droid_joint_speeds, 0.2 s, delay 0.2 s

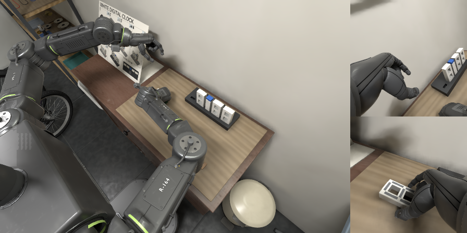R joints 72 -6 -95 75 32 -67 112, 533 202 25, 6 40 -91, 99 -16 0, 39, tips 13 4 105, 13 75 106, 6 37 62, -9 34 55, -18 33 49. L joints 91 68 -82 108 92 -38 19, 567 210 248, 20 -39 -90, -85 38 -36, 21, tips 12 -16 104, 13 -62 105, 5 -36 62, -9 -34 55, -18 -33 49. Torso joints 661. Base. Camera 244 -268 696, 32 42 -85, 70 -71 -9

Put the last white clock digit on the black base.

[0.00, 0.01, 0.00, 0.01, 0.00, 0.00, 0.00, 0.58, 0.000, 0.015, 0.000, 0.000, -0.015, 0.000, 0.000, 0.000, 0.000, 0.000, 0.000, 0.000, 0.000, 0.000, 0.000, 0.00, 0.00, 0.00, 0.00, 0.00, 0.00, 0.00, 0.81, 0.002, -0.013, 0.000, 0.003, 0.013, 0.000, 0.000, 0.000, 0.000, 0.000, 0.000, 0.000, 0.000, 0.000, 0.000, 0.000, 0.000, 0.000, 0.00]
